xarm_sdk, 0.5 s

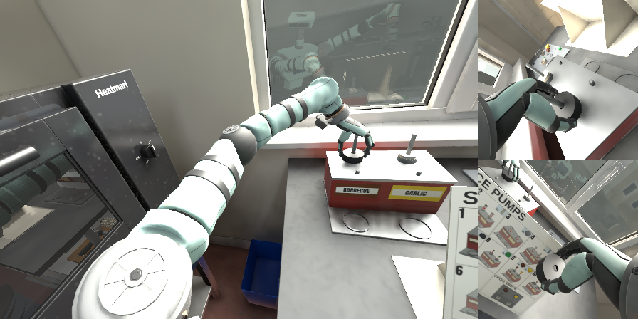R 634 -239 295, -1 1 -100, 83 56 0, 47, tips 13 9 105, 19 69 105, 6 69 106. L 681 286 153, -1 0 -100, -55 83 1, 46, tips 17 -11 105, 18 -71 105, 4 -68 105. Base. Head 54 26. Camera 163 75 498, 43 72 -54, 79 -59 -17
right.set_servo_cartesian([634.4, -238.6, 295.5, 179.9, -0.7, 123.7])
right.set_gripper_position(496)
right.move_thumb(12.5, 9.3, 104.5)
right.move_index(19.5, 69.0, 105.5)
right.move_middle(5.7, 68.9, 105.9)
left.set_servo_cartesian([680.6, 286.1, 152.5, 179.5, -0.4, -146.5])
left.set_gripper_position(484)
left.move_thumb(17.4, -10.9, 104.5)
left.move_index(18.0, -71.2, 105.5)
left.move_middle(3.8, -67.6, 105.3)
base.move(0.0, 0.0, 0.0)
head.move(53.7, 26.0)

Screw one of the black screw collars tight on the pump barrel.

right.set_servo_cartesian([633.1, -239.3, 296.2, 179.8, -0.8, 123.8])
right.set_gripper_position(338)
right.move_thumb(13.8, 29.1, 101.6)
right.move_index(18.5, 59.0, 104.5)
right.move_middle(5.6, 59.0, 103.8)
left.set_servo_cartesian([678.9, 283.8, 152.8, 179.6, -0.6, -159.5])
left.set_gripper_position(306)
left.move_thumb(11.2, -27.9, 101.4)
left.move_index(19.3, -57.5, 103.7)
left.move_middle(5.4, -57.6, 102.9)
base.move(-0.2, 0.0, 0.0)
